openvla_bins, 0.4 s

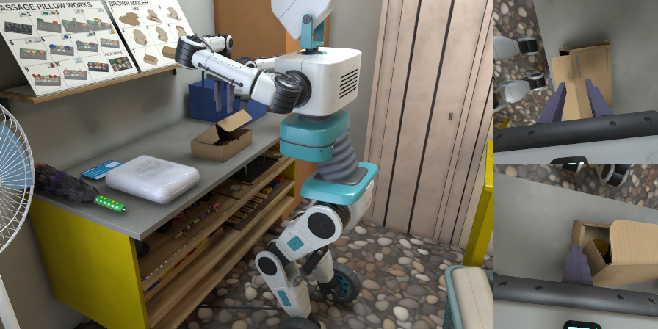R -23 -180 1705, -11 97 21, -49 13 -86, 0. L -91 -226 1510, 0 90 44, -87 -22 45, 42. Base. Camera 624, -2 -91 -42

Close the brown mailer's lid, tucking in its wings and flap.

128 128 128 128 128 128 0 134 155 150 126 127 130 83 128 128 128
